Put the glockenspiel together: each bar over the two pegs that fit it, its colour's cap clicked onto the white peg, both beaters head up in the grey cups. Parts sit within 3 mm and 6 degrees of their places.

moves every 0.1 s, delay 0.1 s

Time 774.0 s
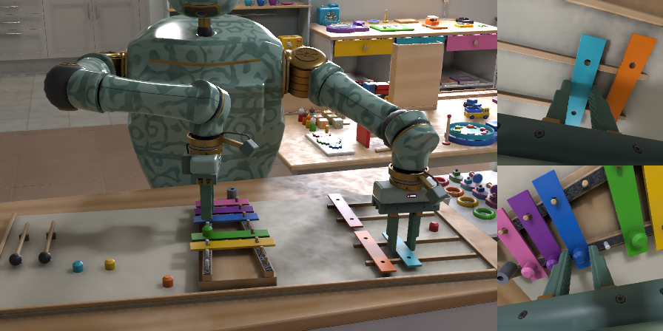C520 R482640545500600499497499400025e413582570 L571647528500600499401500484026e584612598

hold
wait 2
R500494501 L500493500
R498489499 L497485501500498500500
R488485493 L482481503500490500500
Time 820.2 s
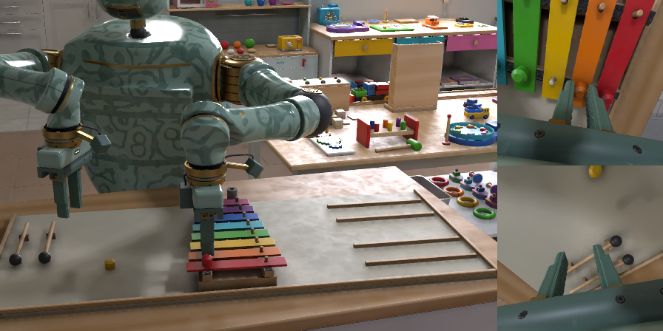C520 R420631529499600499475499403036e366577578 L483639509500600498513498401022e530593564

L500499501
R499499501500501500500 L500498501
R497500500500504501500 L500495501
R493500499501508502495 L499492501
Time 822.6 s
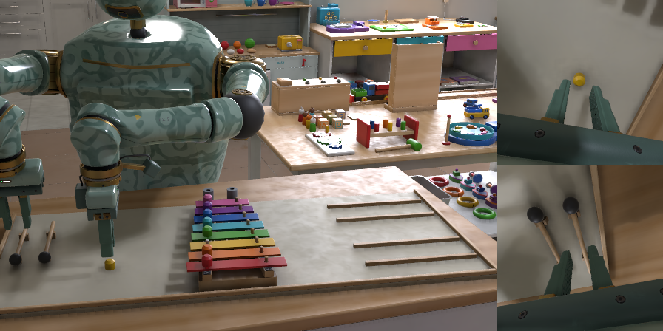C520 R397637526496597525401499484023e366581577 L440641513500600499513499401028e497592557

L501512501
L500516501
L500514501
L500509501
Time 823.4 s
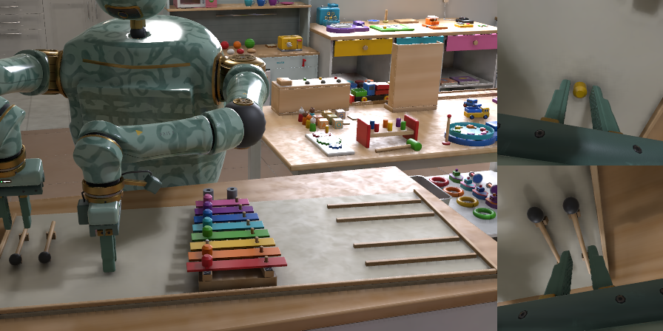C520 R397637526496597525401500484023e366581577 L440648513500600499513499401028e498597557

hold
hold
hold
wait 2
L500492500
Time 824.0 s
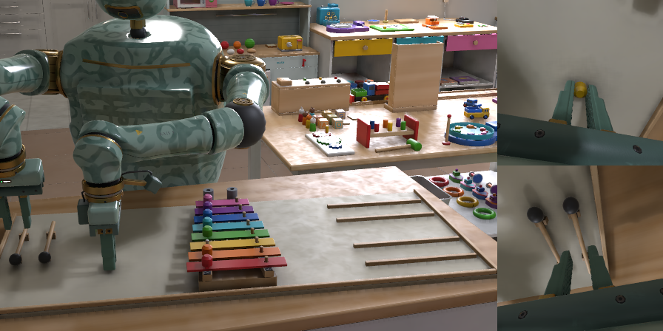C520 R397637526496597525401500484023e366581577 L440648514500600499513499401017e498597557

L502484501
L514478502
L529474503501500500500
L542475505
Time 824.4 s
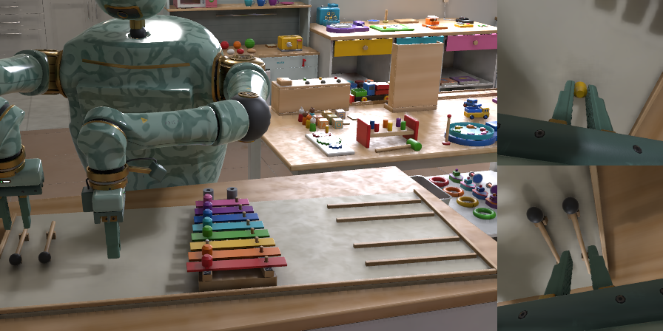C520 R397637526496597525401500484023e366581577 L444641514500600499513499401017e500593557

L549478506
L554481506501500500500
L554485505
L552493505500500500500
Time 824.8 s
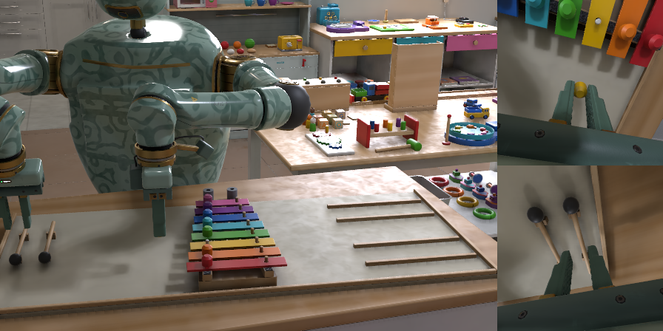C520 R397637526496597525401500484023e366581577 L465632516500600499514499401017e519588560

L547500505
L533507504
L517509502500500499500
L506506501
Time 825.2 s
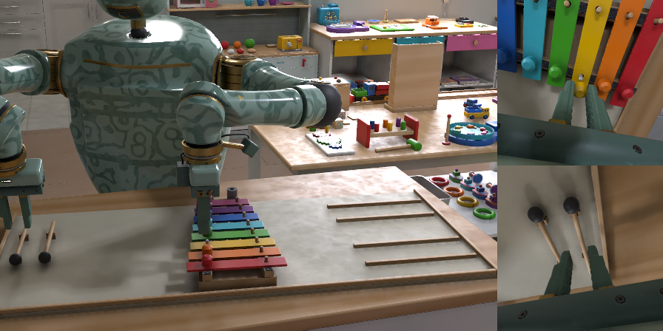C520 R397637526496597525401499484023e366581577 L482633518500600499514499401017e534589566

L502502501
hold
hold
L499501501
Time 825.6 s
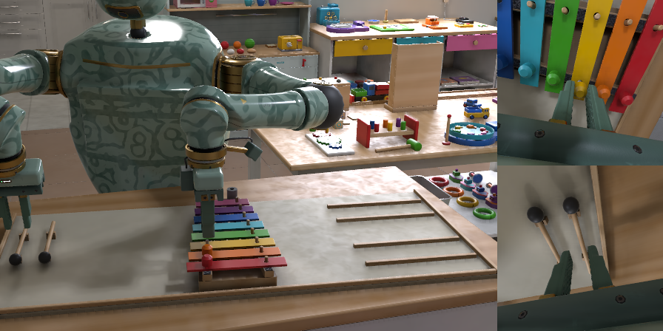C520 R397637526496597525401499484023e366581577 L483634518500600499514499401017e536590567

L499504501
L499505501
L500505501
L500507501
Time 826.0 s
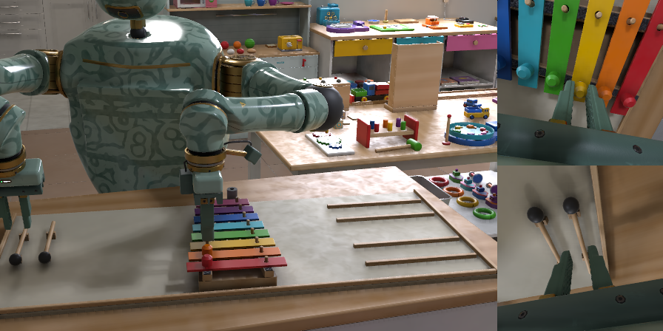C520 R397637526496597525401499484023e366581577 L483636518500600499514499401017e536591567

L500509501
L500511501
L500513501
L500514501
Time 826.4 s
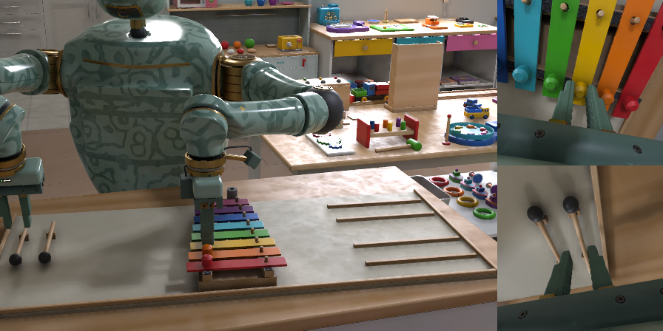C520 R397637526496597525401500484023e366581577 L483638518500600498514498401017e536593567

L501513501
L501507501
L501503501
L500502501
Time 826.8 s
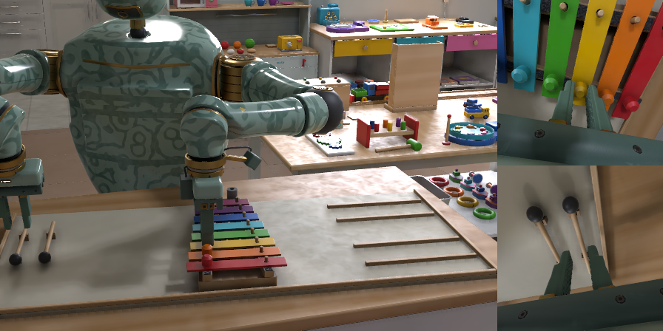C520 R397637526496597525401500484023e366582577 L483639518500600498513498401017e536593567

hold
hold
R500499500
L500500500500500500500
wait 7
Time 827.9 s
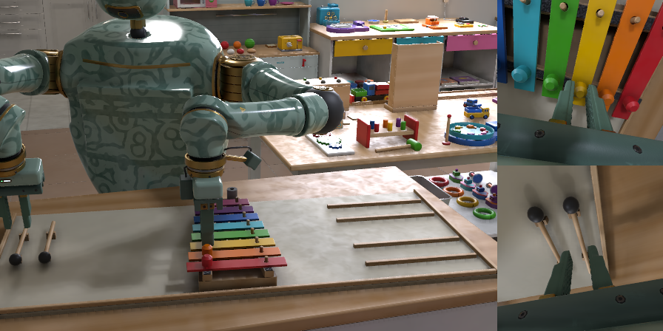C520 R397637526496597525401499484023e366581577 L483639518500600499514499401017e536593567

R500500501 L500500500500500500510
R499504503 L500500500500500500508
R498509507 L500499501
R497515512500499500500
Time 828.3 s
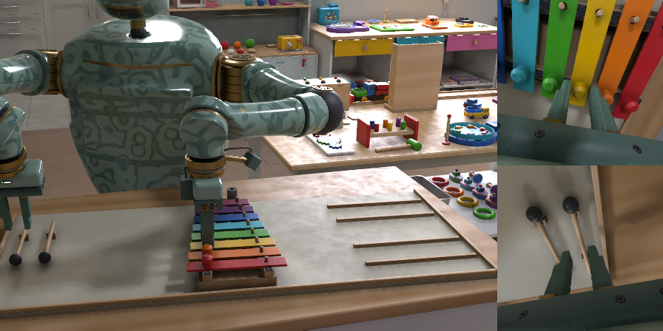C520 R397638527495597525401499484023e365582577 L483639518500600499514499401025e536593567

R497519516
R497518513
R498514508
R499510504
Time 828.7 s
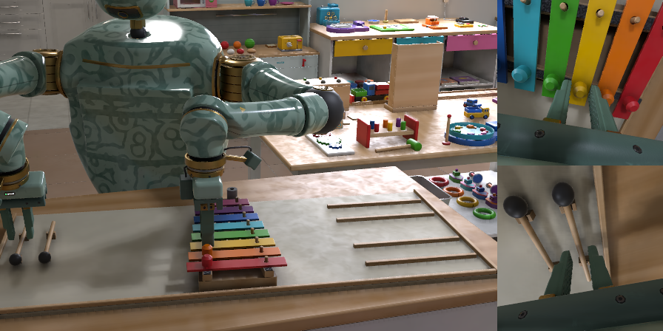C520 R395646532495597525401499483023e357586578 L483639518500600499514499401025e536593567

R500509503
R500505502
hold
hold
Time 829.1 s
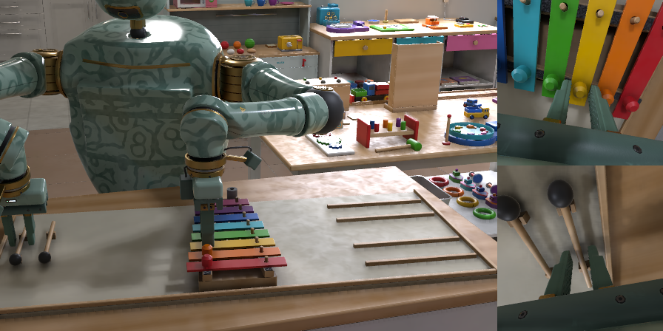C520 R395649533495597525401499483023e356588578 L483639518500600499514499401025e536593567

R500499500500500500477
hold
hold
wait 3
R500493501 L500495501
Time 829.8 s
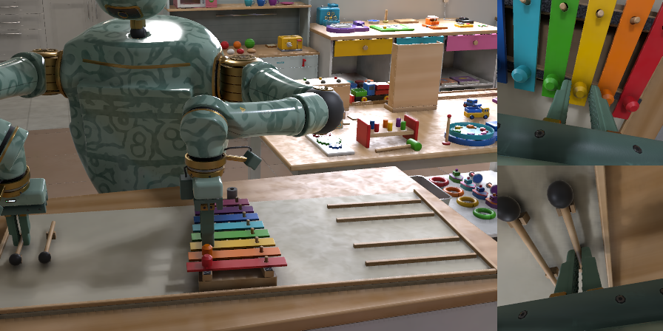C520 R395649533495597525401499483007e356588578 L483639518500600499514499401025e536593567

R501485501499499499500 L502489501500500500503
R508481505495494498500 L512482499501500500500
R517481509491488498500 L524479496501500500503
R523484510488484497500 L536480492
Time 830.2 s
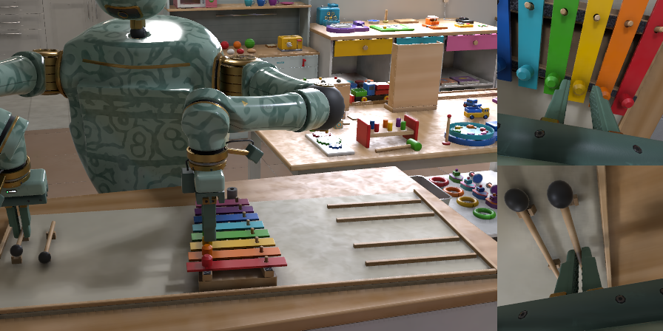C520 R397644533496598522402500479007e355585579 L485634518500600499513499401028e537590568

R527487511487481495500 L544483490500500500504
R528489512487481493500 L548485490
R529489513487481493500 L549487490
R529489513488480492500 L549489490
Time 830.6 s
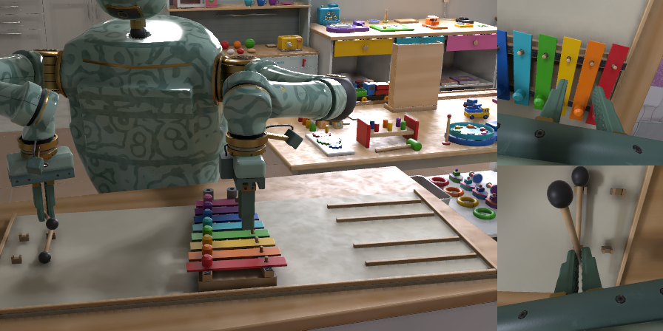C520 R408638538499600502411500454007e350582581 L503627514500600500513500401035e543587572

R530488513488480491500 L549490489
R530489513489481490500 L546493490
R530489514490480489500 L541496491
R531489514491480488500 L530498494
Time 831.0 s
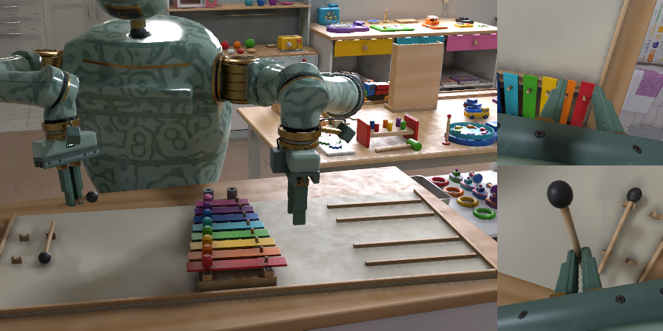C520 R421633543514598486428500430007e347583582 L523623509500600500513500401035e547587575

R531489515491481488500 L518498496
R531489516492480487500 L508499498
R531489516493480486500 L502499500
R531490516494481486500 L500499501499500500500
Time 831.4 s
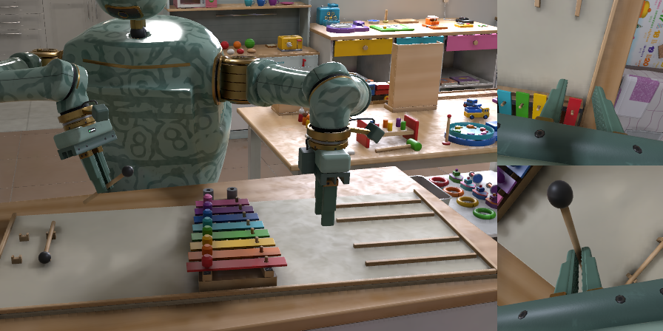C520 R434629550536591481453500412007e346588582 L533622507500600500513500401035e547587575

R531490517495481486500
R531490518497480485500
R530490518498480485500 L499500500
R530490518498481485500
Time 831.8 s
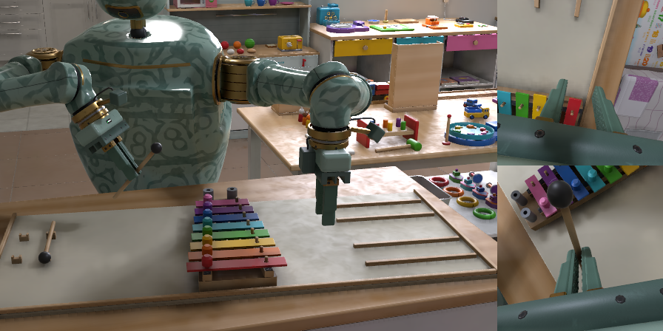C520 R448624557559580489481501402007e347596581 L533622507500600499513499401035e548587576

R530490519499480485500
R530490519501480485500
R529491519502481485500
R528491520503481485500
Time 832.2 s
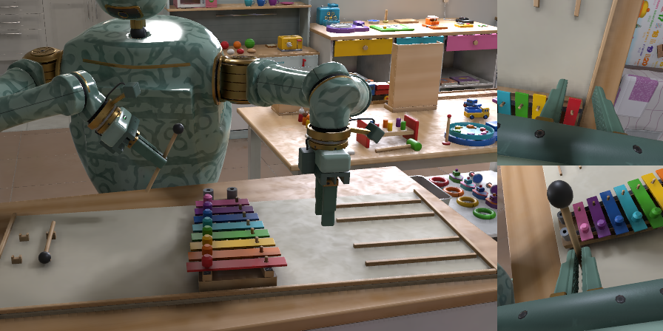C520 R461620565576565509511501401007e353606580 L533622507500600499513499401035e548587576

R528491520503481485500
R527493520504480485500
R526496520505480486500
R525499519506482487500
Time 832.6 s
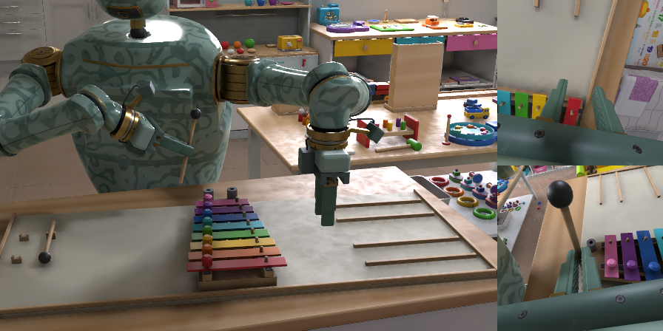C520 R473617574582546535539501408007e364615579 L533622507500600499513499401035e548587576

R522502518506483488500
R516502513505488492500
R509501508503493495500
R504500504
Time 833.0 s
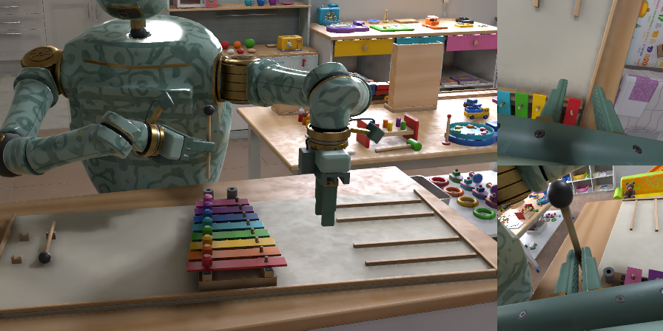C520 R483617581577528558560500420007e378622580 L533622507500600499513499401035e548587576

R501500502500499499500
hold
hold
R505501498
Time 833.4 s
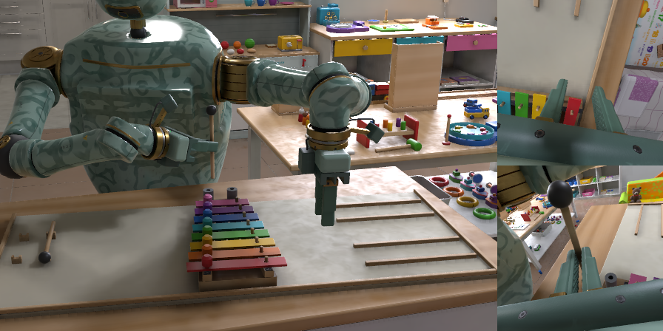C520 R484618582575526560563499422007e379623581 L533622507500600499513499401035e548587576

R511502495500500501500
R519504492
R523505490
R519505492
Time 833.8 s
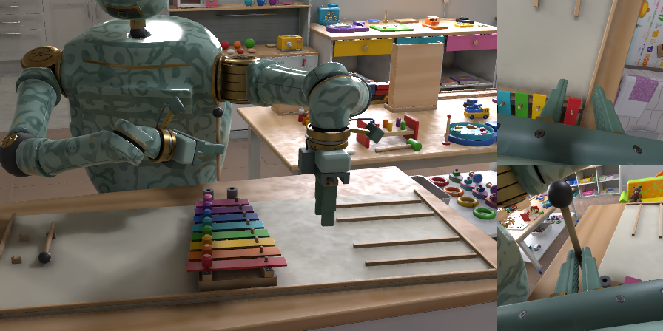C520 R488619580575526561563500422007e385621580 L533622507500600499513499401035e548587576

R511506495
R505506498
R502506499
R500505500
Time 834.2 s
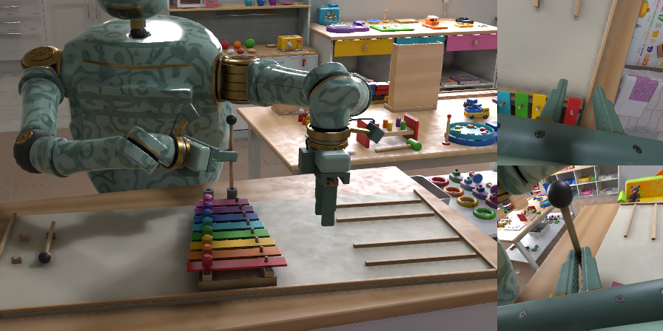C520 R494621578575526561563500422007e391620581 L533622507500600499513499401035e548587576

R500505500
R500503500
hold
hold
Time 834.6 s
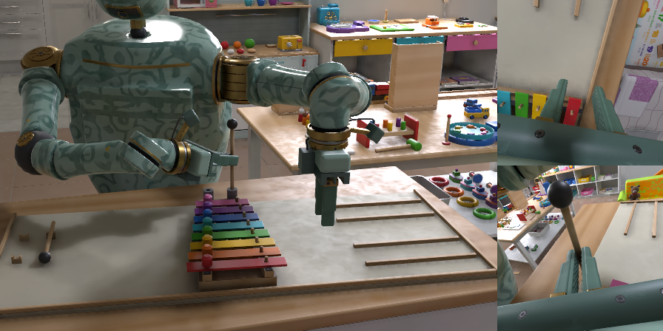C520 R494623578575526561563500422007e391621581 L533622507500600499513499401035e548587576

R500502500
R500506500
R500509500500500501500
R500510500
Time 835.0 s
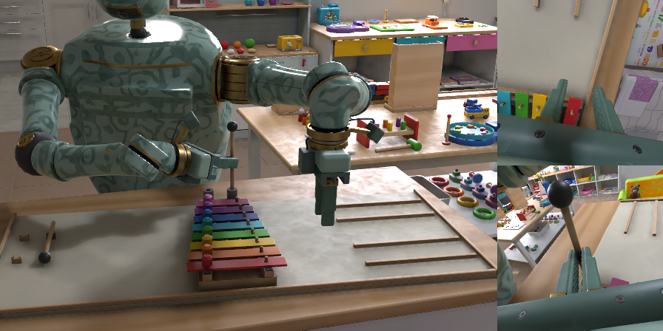C520 R494625578575526561563500422007e391621581 L533622507500600499513499401035e548587576

R500509500
R500507499
R500504499500500500500
hold
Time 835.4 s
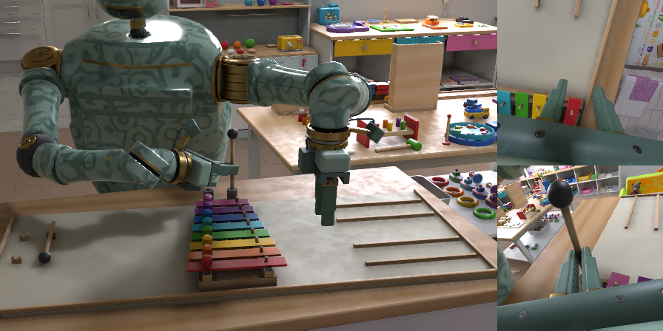C520 R494629578575527561563501422007e392622582 L533622507500600499513499401035e548587576

hold
R500500500499500500513
hold
hold
hold
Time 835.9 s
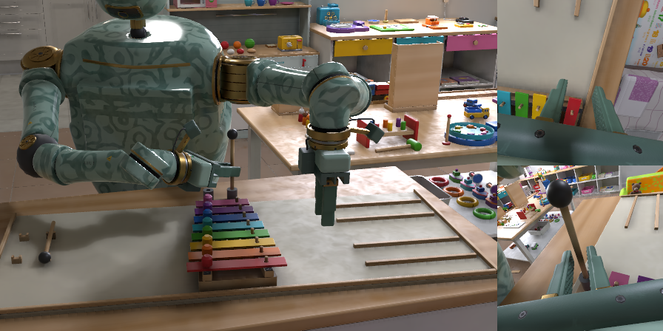C520 R494629577575527561563501422020e392622582 L533622507500600499513499401035e548587576

R499499500
R495497496
R489495491500501500500
R479494485498505503500
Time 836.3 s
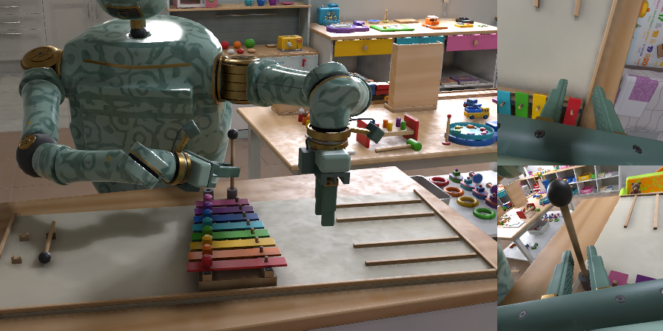C520 R494629576575527561563501422020e391622582 L533622507500600499513499401035e548587576

R472495480496510507500
R471497479494515510500e462495496
R474500481493518512500
R476501483493520513500
